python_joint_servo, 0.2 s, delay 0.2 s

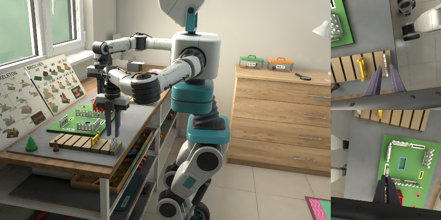R joints 90 5 -90 74 -89 91 -20, 487 21 146, -1 -1 -100, 100 -2 -1, 5. L joints 73 69 -82 126 81 -87 -37, 355 281 91, 0 0 -100, -100 7 0, 24. Torso joints 339. Base. Camera 8 1444 641, 10 -93 -34, -99 -13 5
right.servo_j([1.576, 0.089, -1.573, 1.286, -1.561, 1.582, -0.352])
right.gripper.move(0.005)
left.servo_j([1.271, 1.199, -1.428, 2.198, 1.408, -1.521, -0.643])
left.gripper.move(0.024)
torso.move(0.339)
base.move(0.000, 0.000, 0.000)

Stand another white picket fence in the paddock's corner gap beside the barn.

right.servo_j([1.520, 0.090, -1.609, 1.286, -1.606, 1.522, -0.353])
right.gripper.move(0.000)
left.servo_j([1.272, 1.198, -1.427, 2.198, 1.409, -1.522, -0.640])
